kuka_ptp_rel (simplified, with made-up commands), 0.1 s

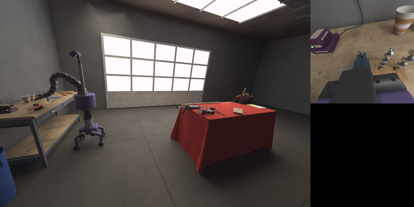R joints -1 17 2 30 -10 -19 -1, 703 36 90, 89 13 -45, 14 -99 -1, 5. Torso joints 172. Base. Camera -593 2278 624, -34 -90 -28, -94 34 5

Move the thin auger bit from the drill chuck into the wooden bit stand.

PTP_REL {A1 0.01, A2 0.30, A3 -0.11, A4 0.13, A5 0.24, A6 -0.79, A7 -0.27}
GRIP(0.0)
